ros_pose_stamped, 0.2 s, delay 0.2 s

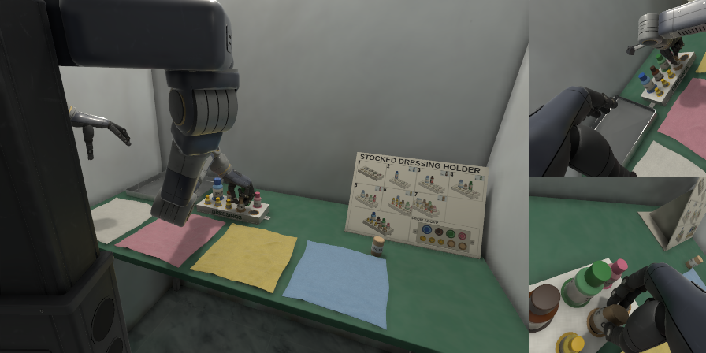R 514 -249 72, 0 -2 -100, 17 -99 2, 17, tips 15 30 124, 24 61 125, 6 63 125, -10 40 63, -21 39 57. L 432 174 288, 16 -21 -97, -60 76 -26, 96, tips 15 12 123, 21 -106 124, 4 -106 125, -13 -107 122, -28 -104 102. Base. Camera -436 -315 541, 93 -2 -36, -1 -100 3
right_pose: {position: {x: 0.5136, y: -0.2495, z: 0.0725}, orientation: {x: 0.996, y: 0.084, z: -0.002, w: 0.011}}
right_gripper: {position: 0.0173}
right_thumb: {thumb_x: 0.0147, thumb_y: 0.0297, thumb_z: 0.1238}
right_index: {index_x: 0.0239, index_y: 0.0609, index_z: 0.1252}
right_middle: {middle_x: 0.0064, middle_y: 0.0631, middle_z: 0.1249}
right_ring: {ring_x: -0.0100, ring_y: 0.0402, ring_z: 0.0627}
right_little: {little_x: -0.0210, little_y: 0.0393, little_z: 0.0569}
left_pose: {position: {x: 0.4321, y: 0.1736, z: 0.2885}, orientation: {x: -0.324, y: 0.937, z: -0.124, w: 0.041}}
left_gripper: {position: 0.0960}
left_thumb: {thumb_x: 0.0151, thumb_y: 0.0120, thumb_z: 0.1231}
left_index: {index_x: 0.0211, index_y: -0.1057, index_z: 0.1242}
left_middle: {middle_x: 0.0040, middle_y: -0.1062, middle_z: 0.1253}
left_ring: {ring_x: -0.0125, ring_y: -0.1069, ring_z: 0.1216}
left_little: {little_x: -0.0281, little_y: -0.1044, little_z: 0.1022}
base: {forward: 0.0000, left: 0.0000, turn_left: 0.000}

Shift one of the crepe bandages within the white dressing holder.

right_pose: {position: {x: 0.5136, y: -0.2489, z: 0.0674}, orientation: {x: 0.996, y: 0.084, z: -0.002, w: 0.011}}
right_gripper: {position: 0.0151}
right_thumb: {thumb_x: 0.0148, thumb_y: 0.0314, thumb_z: 0.1234}
right_index: {index_x: 0.0237, index_y: 0.0603, index_z: 0.1249}
right_middle: {middle_x: 0.0064, middle_y: 0.0627, middle_z: 0.1252}
right_ring: {ring_x: -0.0102, ring_y: 0.0407, ring_z: 0.0628}
right_little: {little_x: -0.0210, little_y: 0.0393, little_z: 0.0573}
base: {forward: 0.0000, left: -0.0001, turn_left: 0.000}
